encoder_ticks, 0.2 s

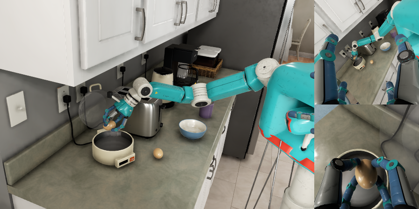R joints 35 44 -6 72 -142 66 -36, 639 -498 141, 64 -7 -76, -61 -64 -46, 40, tips 0 -25 123, 22 0 123, 0 29 123, -29 0 123. L joints 42 50 2 137 -66 61 -83, 289 113 476, 2 -98 -19, -98 -6 21, 126, tips 0 73 123, 73 0 123, 0 -73 123, -73 0 123. Torso joints 636. Camera 894 506 726, -39 -82 -42, -92 39 8
2448,2545,1975,2865,434,2800,1642,40,0,-25,123,22,0,123,0,29,123,-29,0,123,2522,2612,2067,3607,1296,2747,1106,126,0,73,123,73,0,123,0,-73,123,-73,0,123,636

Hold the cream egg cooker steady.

2452,2537,1968,2867,424,2801,1653,26,0,-18,121,14,0,120,-1,21,120,-19,0,120,2521,2612,2068,3607,1297,2748,1106,126,0,73,123,73,0,123,0,-73,123,-73,0,123,636
